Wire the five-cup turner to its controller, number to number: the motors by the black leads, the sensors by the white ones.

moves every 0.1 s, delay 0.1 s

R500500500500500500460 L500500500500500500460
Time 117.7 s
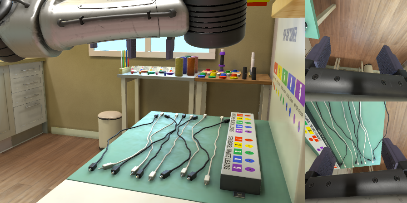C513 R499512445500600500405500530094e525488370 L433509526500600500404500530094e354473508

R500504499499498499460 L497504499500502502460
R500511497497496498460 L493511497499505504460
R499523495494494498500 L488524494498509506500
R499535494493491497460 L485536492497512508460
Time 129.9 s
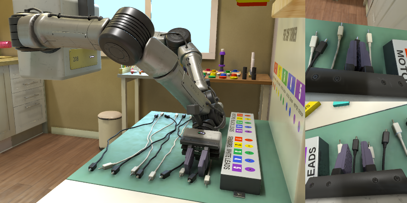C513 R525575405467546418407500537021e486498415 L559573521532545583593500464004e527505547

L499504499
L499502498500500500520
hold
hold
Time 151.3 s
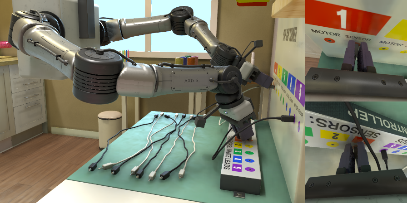C513 R566566442543589513471500596010e471519403 L603537497585545474471500404010e533481576

hold
R500499501
R499498501 L499500501
R498493500 L495497502
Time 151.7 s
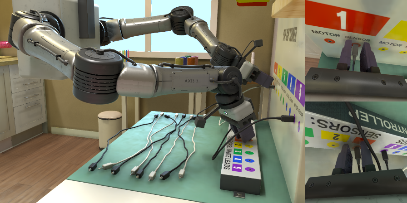C513 R566566441543589513471500596020e471519403 L603537497585545474471500404020e533481576

R495485498 L489492504
R491472497 L480486507500499500500
R487463496500500501510 L472482511500497500510
R481463493497498504500 L467483518500491500500
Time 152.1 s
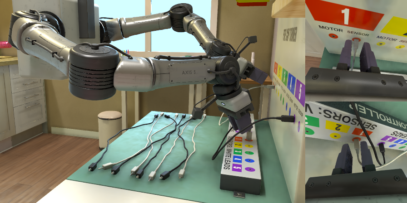C513 R563558441543589513471500596020e470516401 L596533499586545475472500404020e532477579

R475471491495497508500 L465488523500485500500
R471484490492496512500e494479491 L464494524500481500500
R470497489490495514500 L464498522500480501500
R470504487489494516500 L463500521500479500500e498492492
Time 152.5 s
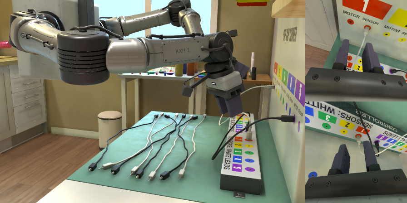C513 R551548436529596505465506594030e466506395 L580528509589545496496500400030e531471584

R470506488489494516500 L462502522500479500500
R471504487489494516500 L460507522500479500500
R471502486489494517500 L460513521501479501500
R472499486489494516500 L464523517501479501500
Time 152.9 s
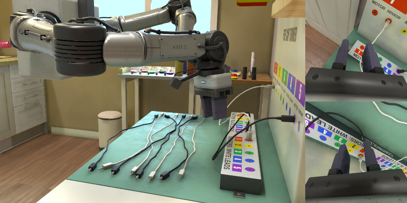C513 R539550431506599491455511589030e465503394 L564531518586545522525500403030e531471580

R472498485489494516500 L471531514500479500500e504523478
R472495485489495516500 L477536511500479500500e502520473
R473494485489495516500e500485499 L479536509500480500500e499514469
R475494484489494516500e501477500 L479535507500480500500e496511464
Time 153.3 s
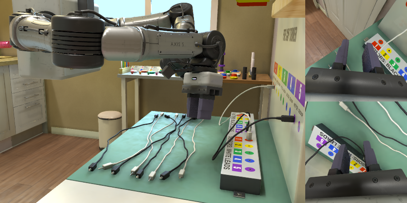C513 R528548425488597477446513583030e464501394 L554542523578545544549500413030e532477572

R477495484489494516500e503474502 L478536506500480501500e495512465
R479503484489494516500e505477505 L478535506500480501500e494513466
R481512484489494516500e508481507 L479534507500482500500e496519476
R483516484490495516500e511484510 L485529505500488500500e499522487
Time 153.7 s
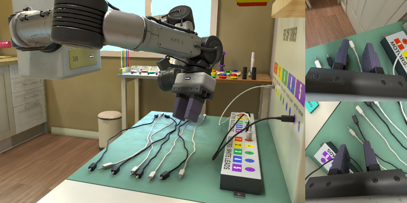C513 R518549417467585458435512575030e466489395 L544559526560545566574500432030e530485556

R485517484489495516500e513487512 L492522502500494500500e500519493
R487516484489494516500e514496512 L498512501
R488515485489494516500e512505510
R489514486490494515500e511509509
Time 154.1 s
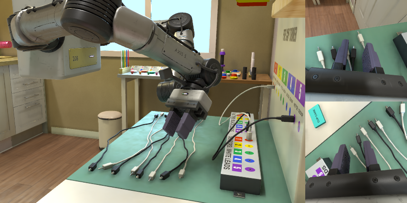C513 R512556411453568443427507568030e471487400 L542565527557545569577500437030e529490554

R490513486489494515500 L500500500500500501500
R493512488490495514500
R495513490491496513500
R497513494494497508500
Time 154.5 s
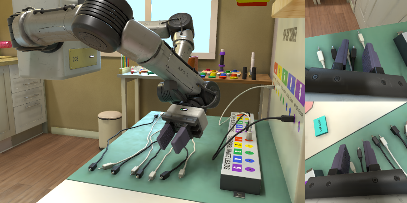C513 R509561405446548431421501562030e476492404 L542565527556545569577500437030e530490554

R499513497
R500508499
hold
hold
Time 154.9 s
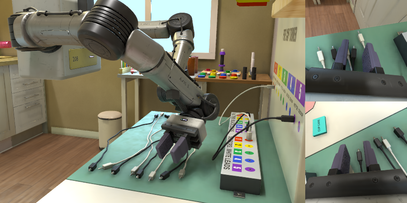C513 R508565405446545429421500561030e477495405 L542565527556546569577500437030e530490554

R499505500501498500489 L499504497500497500489
R498510499501496500500 L499508494500495500500
R498517499 L499514495500496499500
R499521500 L500518498
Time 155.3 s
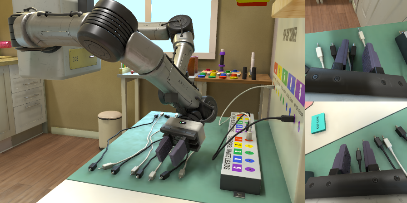C513 R508568404448546428419500558023e477496405 L542567525553545571580500440030e529492553

R500520501 L500517501500500500500
R500514501 L500512501500500500503
R501506500
L499502500
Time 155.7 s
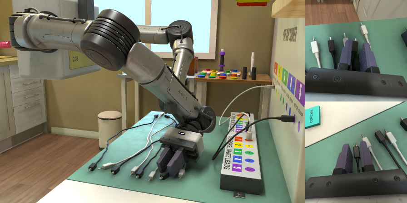C513 R508574405448545427419500558018e478500406 L542573525553545572581500441019e529497551

L500500502
L501500503
L503500505
L505500507
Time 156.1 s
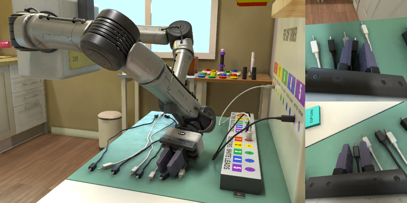C513 R508574405448546427419500558018e478500406 L542573525553545572581500441021e529498552

L505502507
L503505505
hold
R500504500500500501482 L501504502500500500478
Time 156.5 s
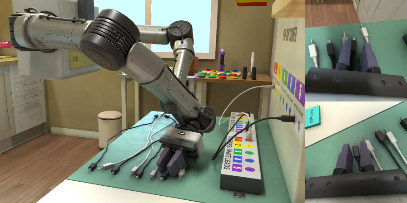C513 R508574405449546427419500558018e478500406 L543574527553545572581500441022e529498553

hold
hold
hold
hold
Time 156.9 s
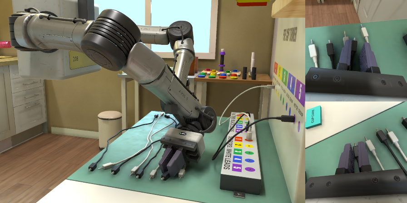C513 R508574404449545427419501558011e478501406 L543574527553544573581501441011e529498553

hold
hold
L501504502
hold
hold
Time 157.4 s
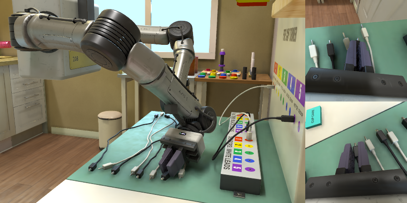C513 R508574404449545427419501558011e478501406 L543574527553544572581500441005e529498553

L501500502499498500500
L502497501499495500500
L505497501499489500500
L507499499500484500500
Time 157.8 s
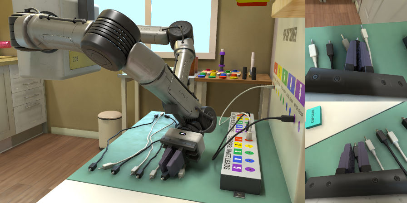C513 R508574404449545427419501558011e478501406 L544573527547545576585500447005e529498553

L506500499500483500500e498508495
L504501499500486500500e498508495
L502502500500492500500e498504495
L500504501500497500515
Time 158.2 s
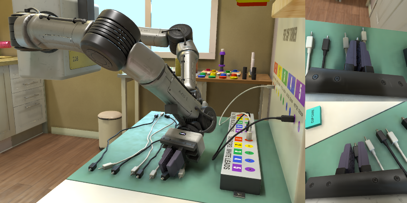C513 R508574404448545427419501558011e478500406 L546573526531545584594500465005e529501552

hold
hold
hold
hold
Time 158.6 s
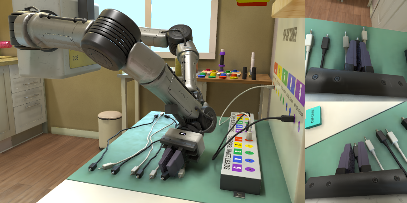C513 R508574404448545427419501558011e478500406 L546574526531545584594500466008e528502551

hold
hold
hold
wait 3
L499501502
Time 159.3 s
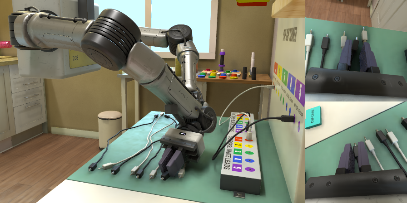C513 R508574404448545427419501558011e478500406 L546574526531545584594500466020e528502551

hold
hold
hold
L501500505500504500500
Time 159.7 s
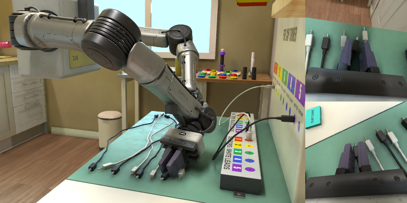C513 R508574404448545427419501558011e478500406 L546574527531545584594500466020e528502552

L501500508500507500500
L501502510500507500500
L501503508500504500500
hold
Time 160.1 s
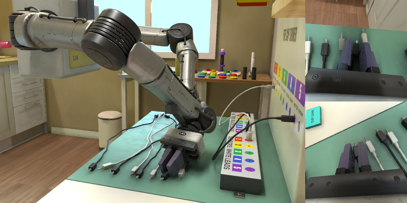C513 R508574404448545427419501558011e478500406 L547574529538546581591499458020e529500554

L500502503
L500502503501500500480
hold
hold
hold
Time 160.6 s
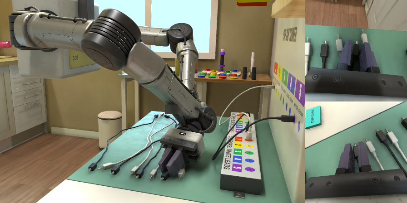C513 R508574404448545427419501558011e478500407 L547574529538545581591500458020e529500554

hold
hold
hold
hold
R500498501501499501500 L500496502499500500500
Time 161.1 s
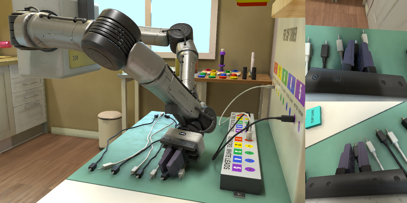C513 R508574404448545427419501558011e478500407 L547574529538545581591500458011e529500554

R503490499501496501500 L499489501497499500500
R511476494501491500500 L496481498492496499500
R518465489500486500500 L495477493487493498500
R522459487500482500500e496465497 L497475490484491498500
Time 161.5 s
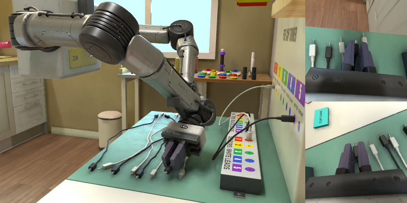C513 R511567403455546423414500551011e478497406 L545569529536551578592496461011e530497557

R523459489500481500500e495464498 L500475489484491499500e502475512
R524459492500481500500 L503474488484491498500e500470509
R524459494500481500500 L506473486483491498500e500473511
R524459496500481500500 L507473485483491498500e500478514
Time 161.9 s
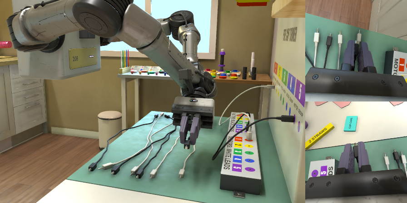C513 R522548398480546413402500522011e474479404 L546557523527570566596484478011e531484564

R524460498500481500500 L508471484483491498500
R524460500500481500500 L509470483483491498500
R525461501500481500500 L510471482483491499500
R525468503500481500500e489487495 L511475481484491498500
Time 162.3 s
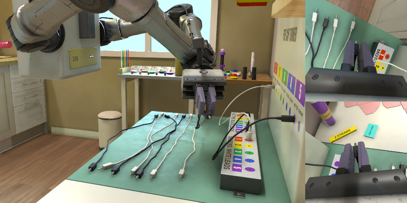C513 R532531398505546411400499494011e470468403 L550544516521584550598478495011e531477569

R524477505500481499500e490496493 L511482480484491498500
R523488507499481499500e492503492 L511492479483492498500
R523495509499481500500e495509492 L512502479483492498500
R523500511500481500500e496513492 L514507478483491498500e503515503
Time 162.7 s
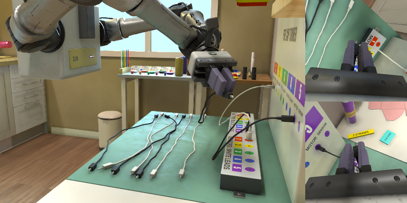C513 R541525400526545415404500471011e467467401 L554540509519592534597477511011e531476571

R522501513501480500500e495513492 L514507478483491498500e504517503
R521500514500480500500 L514505477483491498500
R520500516500481500500 L516503477483491498500
R520500518500481499500 L517502477483492498500
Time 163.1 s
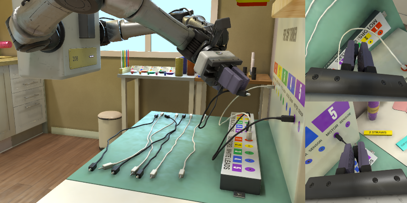C513 R551525407551546427418499442011e466472398 L561542498518598511593479531011e533484571

R518500519500481499500 L517501477483492498500
R516500520500481500500 L517500477483491498500
R515500521501481500500 L518500477483491498500
R515500523501480500500 L518507476483491498500
